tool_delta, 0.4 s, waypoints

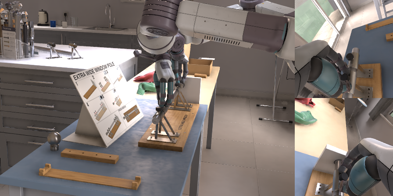R 173 389 1842, 4 100 6, 50 -7 86, 18, tips 18 39 152, 33 77 154, 8 77 155. L 75 391 1419, 2 100 -6, -31 6 95, 13, tips 25 -40 154, 34 -77 155, 9 -71 154. Base. Camera 533, 1 26 97, 100 -3 0

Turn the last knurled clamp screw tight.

R498501500500504447482t504513497i499495499m501493497 L500500500500500501487t492486495i498510497m500503499 B500500500
